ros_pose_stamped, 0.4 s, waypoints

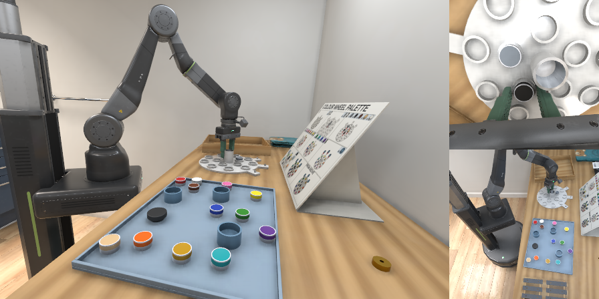R 525 -36 30, 0 0 -100, -88 -47 0, 39. Camera 227 -847 249, 32 92 -22, 95 -32 5
pose: {position: {x: 0.5254, y: -0.0361, z: 0.0303}, orientation: {x: 0.858, y: -0.514, z: 0.001, w: 0.001}}
gripper: {position: 0.0387}

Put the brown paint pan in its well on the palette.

pose: {position: {x: 0.5162, y: -0.0498, z: 0.0757}, orientation: {x: 0.857, y: -0.516, z: 0.001, w: 0.001}}
